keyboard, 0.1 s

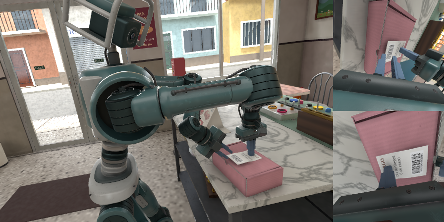R 300 441 705, 3 100 2, -96 3 -28, 0. L 193 414 673, 68 70 20, 67 -71 21, 16. Base. Camera 530, -3 30 95, 99 11 0

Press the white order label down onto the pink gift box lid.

R> a3 r6 s2 L> a13 r9 w8
